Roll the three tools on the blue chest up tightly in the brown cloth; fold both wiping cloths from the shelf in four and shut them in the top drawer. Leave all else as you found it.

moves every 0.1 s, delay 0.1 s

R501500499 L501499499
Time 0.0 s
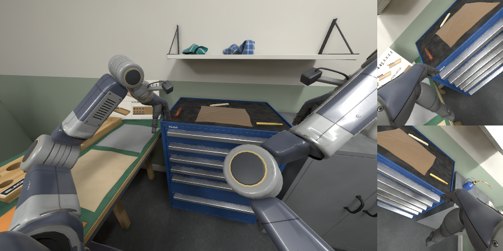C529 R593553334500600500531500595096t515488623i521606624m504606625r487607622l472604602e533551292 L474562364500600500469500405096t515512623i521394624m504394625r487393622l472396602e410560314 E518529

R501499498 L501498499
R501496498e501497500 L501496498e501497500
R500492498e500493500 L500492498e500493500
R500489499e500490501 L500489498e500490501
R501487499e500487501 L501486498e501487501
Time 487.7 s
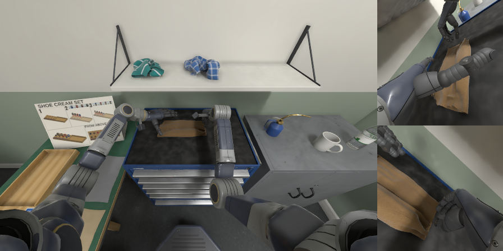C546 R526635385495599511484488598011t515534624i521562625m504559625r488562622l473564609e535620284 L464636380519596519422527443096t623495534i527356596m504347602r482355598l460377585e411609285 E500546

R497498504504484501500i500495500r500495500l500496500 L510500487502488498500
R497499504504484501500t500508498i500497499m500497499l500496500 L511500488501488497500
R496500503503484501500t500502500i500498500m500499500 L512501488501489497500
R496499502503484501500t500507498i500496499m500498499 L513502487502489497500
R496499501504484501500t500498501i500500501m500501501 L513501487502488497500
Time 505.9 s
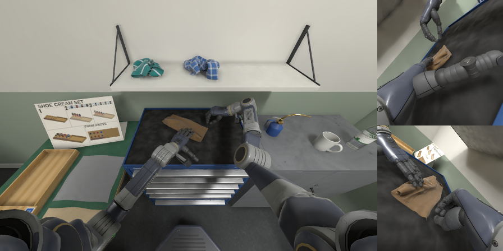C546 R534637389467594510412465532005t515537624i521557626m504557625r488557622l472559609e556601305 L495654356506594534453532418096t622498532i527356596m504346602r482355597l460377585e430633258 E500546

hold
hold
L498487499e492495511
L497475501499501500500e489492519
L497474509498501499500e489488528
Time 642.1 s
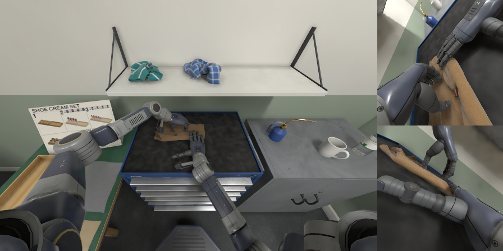C546 R507658354491589545497454589096t622503533i527646594m504654600r482647594l460623585e552637240 L488643379502598521401505484056t515489624i521417625m504418626r488417622l472415609e416585305 E500546

R502505503
R502505503 L500499501
R501504503
R501504502i499496505 L501499501
R501504502r500499502 L500500501
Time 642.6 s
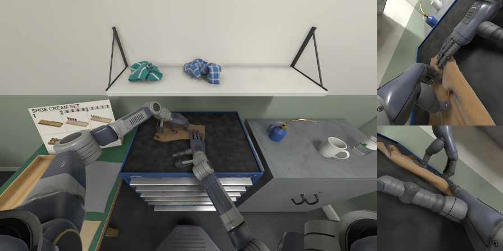C546 R507659356491589545497455589096t622503533i528647593m504653601r482646596l460623585e550637241 L488643380502598521401505484056t515489624i521417625m504418626r488417622l472415609e417585305 E500546

R501504503i499495506 L500500501
R501503503 L500499501
R501503503i500495506 L501499501
R501503503i500497504 L501499501
R500503504i500498502 L500500501
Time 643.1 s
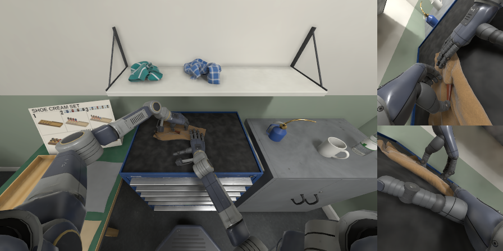C546 R507659359490589545497455589096t622503533i526645595m504653602r482645597l460623585e549637243 L488643381502598521401505484056t515489624i521417625m504418626r488417622l472415609e417585306 E500546

R501504503i501498503 L500500502
R501503503
R500502502i501498502 L501499500
R501502501i500497503 L500499500
hold
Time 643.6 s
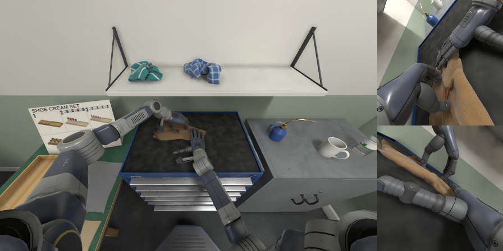C546 R507660360491589544497456590096t622503533i527644596m504653602r482645598l460623585e547637244 L488643382502598521401505484056t515489624i521417625m504418626r488417622l472415609e418585306 E500546

Ri500499501
hold
hold
R500501499
hold
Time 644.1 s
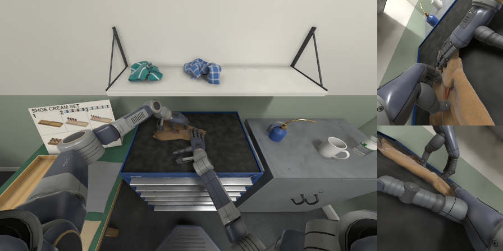C546 R507660360491589544497456590096t622503533i527644595m504653602r482645598l460623585e547637244 L488643382502598521401505484056t515489624i521417625m504418626r488417622l472415609e418585306 E500546

hold
hold
hold
hold
hold
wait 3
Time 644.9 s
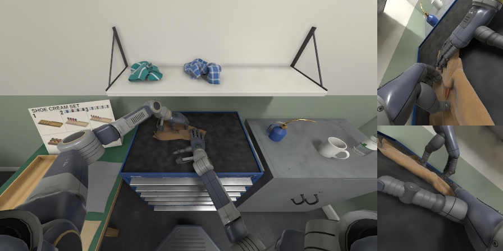C546 R507660360491589544497456590096t622503533i527644595m504653602r482645598l460623585e547637244 L488643382502598521401505484056t515489624i521417625m504418626r488417622l472415609e418585306 E500546

hold
hold
hold
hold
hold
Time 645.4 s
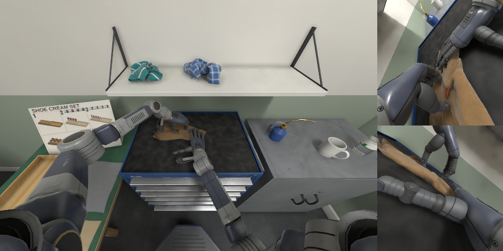C546 R507660360491589544497456590096t622502533i527644595m504653602r482645598l460623585e547637244 L488643382502598521401505484056t515489624i521417625m504418626r488417622l472415609e418585306 E500546

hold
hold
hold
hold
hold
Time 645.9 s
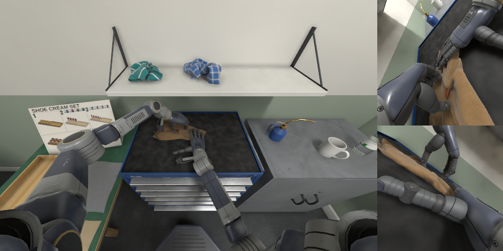C546 R507660360491589544497456590096t622502533i527644595m504653602r482645598l460623585e547637244 L488643382502598521401505484056t515489624i521417625m504418626r488417622l472415609e418585306 E500546

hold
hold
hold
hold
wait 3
R500490499 L500494499503500498500
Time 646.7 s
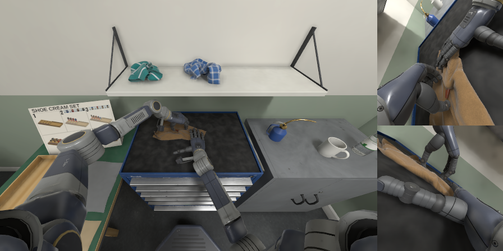C546 R507660360491589544497456590096t622502533i527644595m504653602r482645598l460623585e547637244 L488643382502598521401505484056t515489624i521417625m504418626r488417622l472415609e418585306 E500546

R500479499 L499490498507499495500
R500474500500498500500 L497489497509499494500e483505489
R502475500500496499500 L497489497508499495500
R507476500500494498500 L497491497506497495500
R512478501500492498500 L496493498503495495500
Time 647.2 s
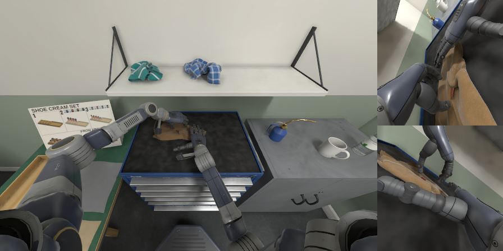C546 R508649360490590543492456590096t622502533i527643596m504653602r482645598l460623585e546636245 L487638381509594534403515484056t515489624i521417625m504418626r488417622l472415609e410587300 E500546

R515480501500492499500 L494494498501494495500
R517482501500493499500 L491494498499493495500
R520484502500493499500 L487494497499492495500
R521485502499493499500 L484495496499492494500
R522487502500494499500 L480496495498492494500
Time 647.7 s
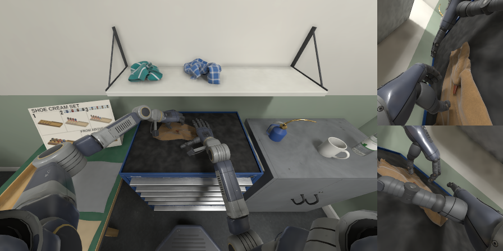C546 R517640361486590541478457588096t622502532i527643596m504653602r482645598l460623585e545636249 L481635381514592536408525471056t515489624i521417625m504418626r488417622l472415609e403590294 E500546

R523489502500494498500 L478496495498492495500e485501485
R524491502500495498500 L476495495499492495500
R524492502500495499500 L473496494499492495500
R525493502500495500500 L472497494498492495500
R525494502499495499500 L472498494498492495500
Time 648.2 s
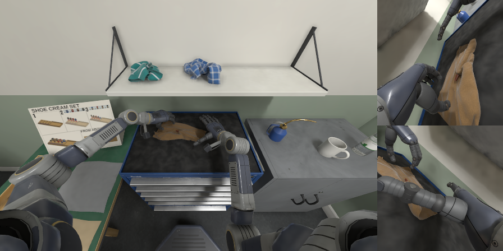C546 R530634363484591539468458585096t622502532i527643596m504653602r482645598l460623585e545635254 L468633378518592536417533456056t515489624i521417625m504418626r488417622l472415609e395593283 E500546

R525496502499495499500e495496516 L472498493498493496500e489504482
R523497502500496499500 L473499494499494497500e490502484
R514498501 L484499496499496498500
L496499498
R502500499 L501499499500500500500
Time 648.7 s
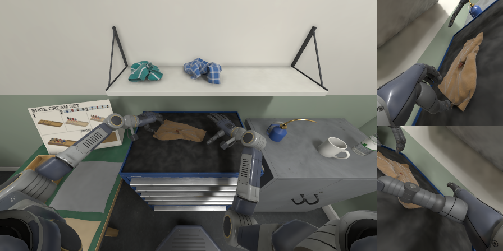C546 R540632364483591537461459583096t622502532i527643596m504653602r482645598l460623585e544634260 L455632376520591535424537446056t515489624i521417625m504418626r488417622l472415609e391594276 E500546

hold
hold
hold
R500500499
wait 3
Rt499497503i500499502
Rt490488531i498491511m500494507r501498502l500500501
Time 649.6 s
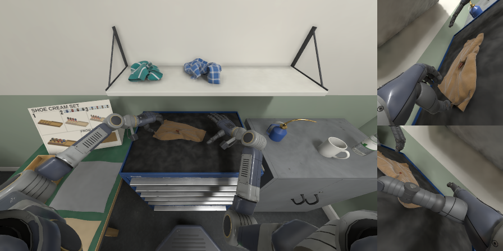C546 R540633364483591537462459583096t622502533i527643597m504653602r482645598l460623585e544634260 L455632376520591535424537447056t515489624i521417625m504418626r488417622l472415609e391594276 E500546

Rt469481558i496479519m500480516r502491508l501498503
Rt441483571i495470522m500469518r503480515l505493509
Rt415495560i496471518m500463516r504473518l509487513
Rt427504535r503478513l510485513
Rt454507513m500485504r502485507
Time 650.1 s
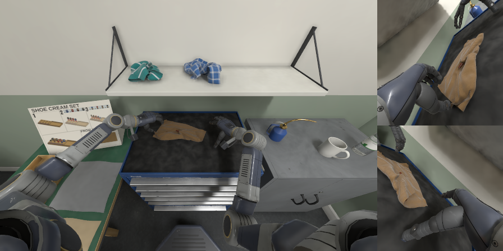C546 R540633364483591537462459583096t537483620i521607624m504613624r487618617l468611598e544634260 L455632376520591535424537447056t515489624i521417625m504418626r488417622l472415609e391594276 E500546

Rt484504503m500494501r501489504
Rt491502500l502498502
Rt494501500
hold
hold
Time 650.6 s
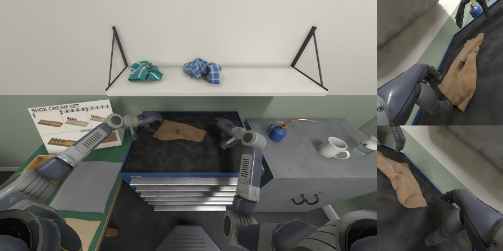C546 R540633364483591537462459583096t515488623i521606624m504607625r487607621l473603603e544634260 L455632376520591535424537447056t515489624i521417625m504418626r488417622l472415609e391594276 E500546

hold
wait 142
R497500502499497500500t500510501i500492501m500495500r500495500l500496502 L502499498499496500500t500496500i500504500m500505500r500504500l500504500
R494501505499494499500t500518501i500485501m500487500r500487500l500490505 L502499497497491499500t500488500i500512500m500512500r500512500l500511500
R494500506499493499500t500517501i500486501r500487500l500490505 L502500497496489499500t500488500i500512500m500512500r500512500l500511500
R494500506499493499500t500514500i500488500m500488500r500488500l500489503 L502500497495489499500t500489500i500512500m500513500r500512500l500511500
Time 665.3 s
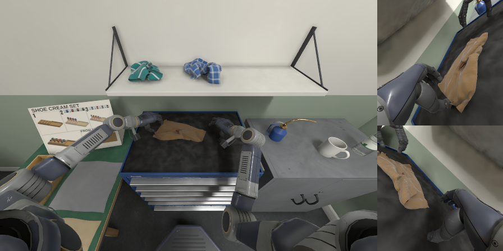C546 R538633366481592534455461580076t515503624i521592625m504596625r488596621l473594607e543632264 L456633375517593534431536437037t515480625i521427625m504428626r488426622l472424609e389590276 E500546

R494500506499493499500t500514500i500488500m500488500r500487500l500489502 L503500497495489499500t500490500i500510500m500506500r500505500l500510500e495478507
R493500506498493499500t500513500i500489500m500488500r500487500l500488501 L503500497496489499500t500497500i500504500m500506500r500505500l500505500
R494500506499494499500t500512500i500488500m500488500r500488500l500488500 L503500498496489499500t500496500i500504500r500505500l501504500
R494500506499494499500t500510500i500488500m500488500r500488500l500489500 L503500498496489499500t500498499m500502499r500504500
R493500506499493499500i500490500m500488500r500488500l500496500 L503500497496489499500t501489497i500506498m500503498
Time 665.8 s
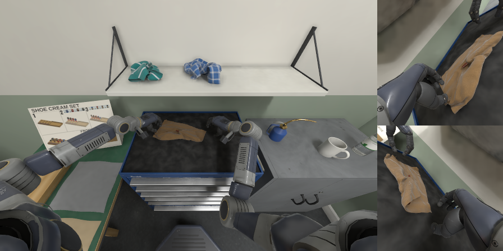C546 R534634370479593529444464575040t515521624i521575626m504578625r488577621l473575609e542629272 L456633374512595529447531421020t515472624i521436625m504437626r488436622l473434610e387582279 E500546

R493500506499493499500t500501500m500493500r500495500l500496500 L503501497496489499500t500497499i500501499m500501499
R494500506499494499500t500501500i500497500m500495500r500496500 L502501498496489499500t500493498i500503499m500502500
R494500505498494499500t500502500i500497500m500499500 L502501498496489500500t501489497i500505499m500503500
R494500505498493499500t501513497i500493498m500497499 L502501499495489500500t501487496i500507498m500503499
R494500506499493499500t500502500i500499500m500499500 L502501499495490500500t499507503i500496502m500497501
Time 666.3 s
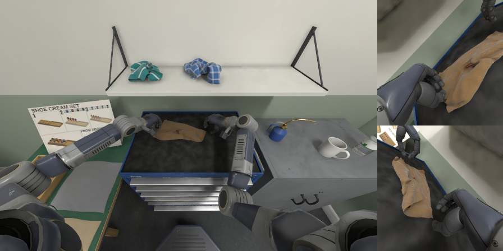C546 R530634374478595523434468568026t515527624i521566625m504570625r488569621l473571609e542626279 L457634374508597523465524409000t516457620i521443623m504441624r488436622l473434610e390589280 E500546

R494500507499494499500t500498500i500502500m500499500 L502502499494490501500i500493502m500496501e508499512
R493500506499493499500t499494502 L503504498493490502500
R493500506499493499500 L502505499493491502500
R494500506499494499500 L502507499493491502500
R494500505499494499500 L501513499493493502500
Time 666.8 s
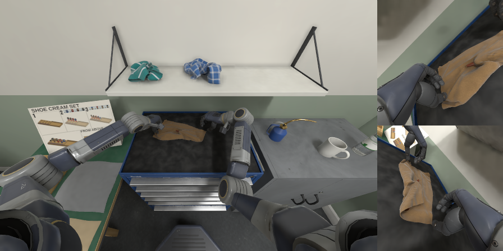C546 R526635378477596518425471560029t515525625i521568625m504569625r488569621l473571609e542621286 L458637373503599511482511402018t515469625i521437625m504437625r488436622l473434610e395589286 E500546

R494499505499494499500 L501517499492496502500
R496499503499496499500 L501512499
hold
L501500498500500500500
hold
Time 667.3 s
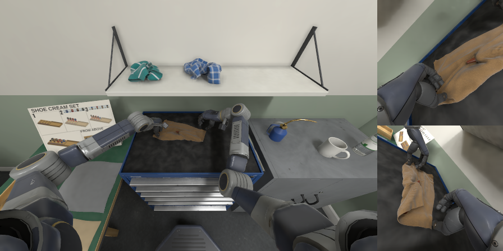C546 R524635379478596515421473555029t515525625i521568625m504569625r488569621l473571609e543618289 L458643373501600504486504401018t515469625i521437625m504437625r488436622l473434610e398589288 E500546

hold
hold
Lt500493499i500504500m500505500r500505500l500505500
L500500500
Lt500493500i500504500m500505500r500505500l500506500
Lt500496500i500504500m500505500r500505500l500506500
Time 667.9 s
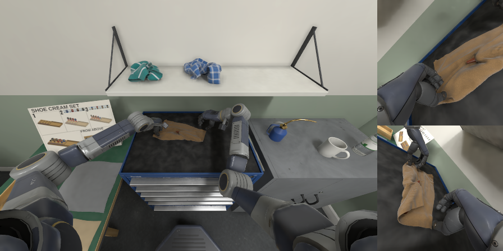C546 R524635379478596516421473555029t515525625i521568625m504569625r488569621l473571609e543618289 L457643373501600504486504401009t515464624i521440625m504441625r488440622l473439610e398589289 E500546

Lt500496500i500504500m500505500r500505500l500506500
Lt500495500i501500500m500505500r500505500l500506500
Lt500495500i500499500m500505500r500506500l500506500
Lt500494500m500505500r500506500l500506500
Lt500494500m500506500r500506500
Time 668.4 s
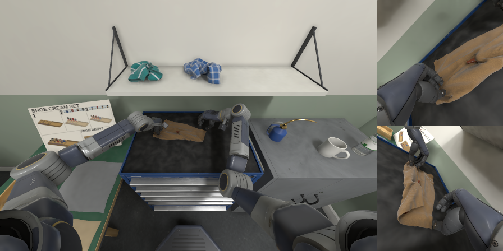C546 R524635379478596516421473555029t515525625i521568625m504569625r488569621l473571609e543618289 L458643373501600504486504401001t515459625i521440626m504447626r488448622l472448610e398589289 E500546

Lt500493499m500506499
Lt501492497i500506499m500504498r500501500l500500499
Lt501487496i500510498m501506497r500501500l500500499
hold
hold
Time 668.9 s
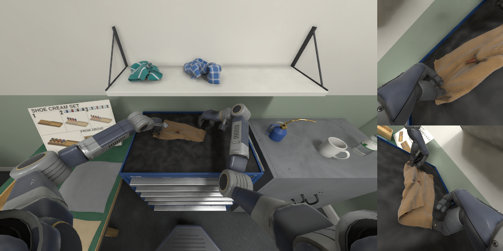C546 R524635379478596516421473555029t515525625i521568625m504569625r488569621l473571609e543618289 L457642373501600504486504401000t515458626i521442626m504448627r488452622l472451609e398589289 E500546

Lm500507497
hold
hold
Lt501487496i499507498
Lt501486496i499508498m501507497
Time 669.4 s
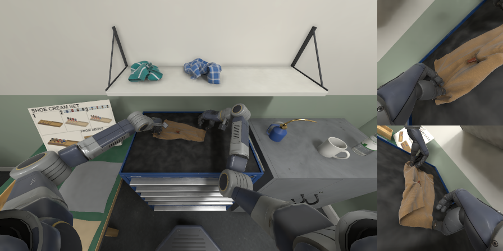C546 R524635379478596516421473555029t515525625i521568625m504569625r488569621l473571609e543618289 L457643373501600504486504401000t515458626i521443626m503449627r488453622l472451609e398589289 E500546

Lt501485495i499508497
Lt502483494i499509497m501508496
hold
Lt501488496i500507498m501507497
hold
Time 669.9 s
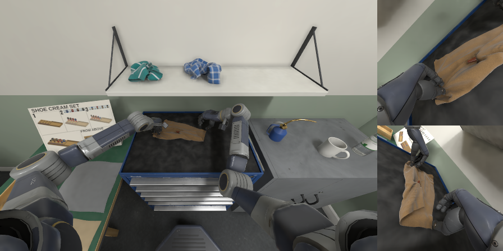C546 R524635379478596516421473555029t515525625i521568625m504569625r488569621l473571609e543618289 L457643373501600504486504401000t514458626i521443626m503449627r488453622l472451609e398589289 E500546

hold
L499498499t501487496
L498496500501501500500t501486496
L497495501502502500500t501485495i499507497
L496495502502502500500t501486496i499507498
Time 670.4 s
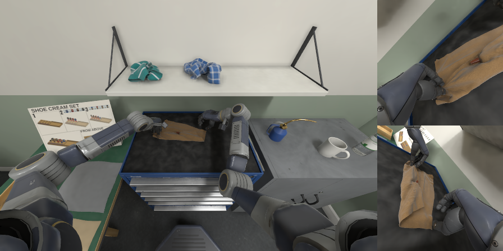C546 R524635379478596516421473555029t515525625i521568625m504569625r488569621l473571609e543618289 L457642373501600504485504401000t515458626i521444626m504449628r488453622l472451609e397589288 E500546

L496496502502502500500t501487496
L496497502502502500500
L497497502
L497497502501502500500
L497497502501503500500
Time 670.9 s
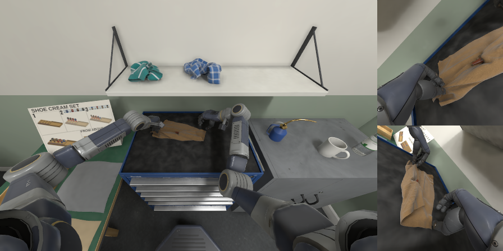C546 R524635379478596516421473555029t515525625i521568625m504569625r488569621l473571609e543618289 L455640375501600507482507402000t515458626i521444626m504449628r488453622l472451609e396588287 E500546

L496498502501502500500e498496500
L496498502502502499500e498496500
L497498503
L497498503501502500500
L497498502501502500500
